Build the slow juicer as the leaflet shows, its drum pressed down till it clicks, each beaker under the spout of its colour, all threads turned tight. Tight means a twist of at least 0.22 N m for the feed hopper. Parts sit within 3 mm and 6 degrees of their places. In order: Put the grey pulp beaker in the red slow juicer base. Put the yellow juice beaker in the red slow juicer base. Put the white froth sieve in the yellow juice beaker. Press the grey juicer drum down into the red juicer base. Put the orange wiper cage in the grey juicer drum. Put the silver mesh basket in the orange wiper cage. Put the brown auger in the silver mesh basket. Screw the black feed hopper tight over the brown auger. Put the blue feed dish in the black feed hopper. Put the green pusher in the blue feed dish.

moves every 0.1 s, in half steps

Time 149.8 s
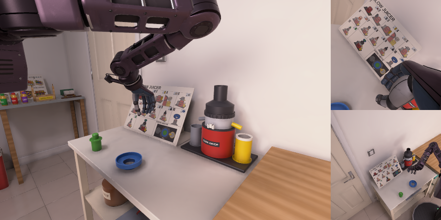C514 R474544408500600500547500588022t512522604i518557605m503557606r490557602l477559592e517471354

R454600492500472500500
R467600494502472501500e489566517
R478596495502474501500e494576495
R488584496500478500500e493564492
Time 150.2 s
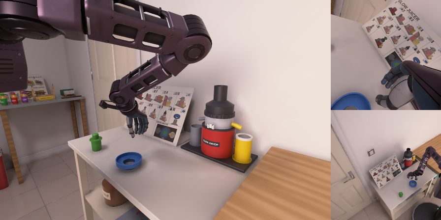C514 R468565407500600500528500596022t512522604i518557605m503557606r490557602l477559592e514484359

R496564498500484500500e496538495
R498536499500492500500
R498514499500496500500
hold
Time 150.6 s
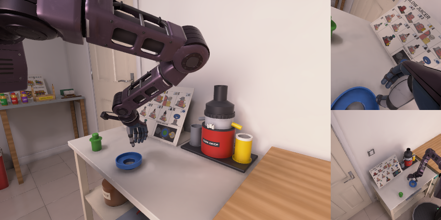C514 R468572407500600500522500598022t512522604i518557605m503557606r490557602l477559592e513490359

hold
hold
hold
R499500502
R501500503
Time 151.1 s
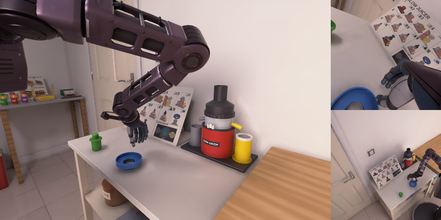C514 R468572407500600500522500597022t512522604i518557605m503557606r490557602l477559592e513490359

hold
hold
hold
R498516499
R496534498
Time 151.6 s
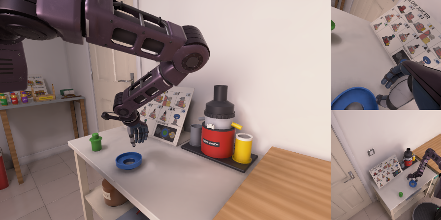C514 R468573407500600500522500597022t512522604i518557605m503557606r490557602l477559592e513491359

R496542500
R497540501
R498534499
R499528497
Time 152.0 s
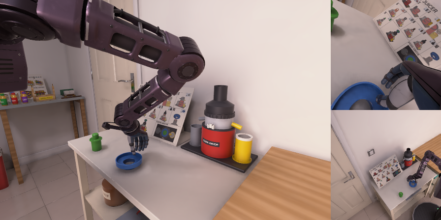C514 R468582408500600500522500597022t512522604i518557605m503557606r490557602l477559592e510496360

R498516499
Re497500505
hold
Rt500504500i500495500m500494499r500495500l500495500
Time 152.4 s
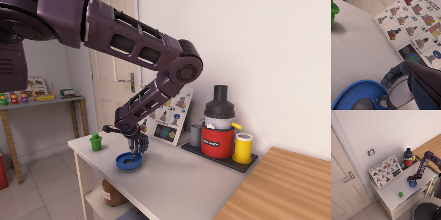C514 R468584408500600500522500597022t512522604i518557605m503557606r490557602l477559592e510497361

hold
R498500499t500504500i500495500r500495500l500495500
Rt500504500i500495500m500496500r500495500l500495500
Ri500495500m500496500r500495500l500495500
